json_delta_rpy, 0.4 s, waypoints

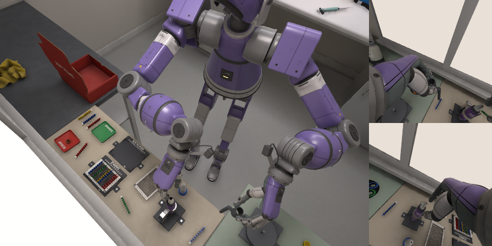R 560 19 1014, 6 13 -99, 97 -25 3, 17, tips 15 25 124, 16 69 126, 6 44 71, -10 41 64. L 541 225 1078, 36 -55 -75, -84 -54 0, 20, tips 15 -29 125, 20 -65 125, 4 -64 125, -12 -60 122. Base. Camera 751 128 1737, -51 -22 -83, -45 89 4

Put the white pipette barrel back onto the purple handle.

{"right": {"position": {"x": -66.3, "y": -24.3, "z": -43.1}, "rotation": {"roll": 26.5, "pitch": -5.5, "yaw": 1.4}, "grip": 0.20, "thumb": {"thumb_x": 0.1, "thumb_y": -1.0, "thumb_z": 0.0}, "index": {"index_x": -1.0, "index_y": 0.9, "index_z": 0.0}, "middle": {"middle_x": 0.0, "middle_y": -0.1, "middle_z": 3.6}, "ring": {"ring_x": 0.0, "ring_y": -0.4, "ring_z": 1.4}}, "left": {"position": {"x": -0.1, "y": -0.4, "z": 0.5}, "rotation": {"roll": 0.1, "pitch": 0.0, "yaw": 0.0}, "grip": 0.06, "thumb": {"thumb_x": 0.7, "thumb_y": -10.0, "thumb_z": -2.3}, "index": {"index_x": 0.0, "index_y": 6.1, "index_z": -1.7}, "middle": {"middle_x": -0.1, "middle_y": 2.6, "middle_z": -0.9}, "ring": {"ring_x": 0.0, "ring_y": -0.1, "ring_z": 0.0}}}
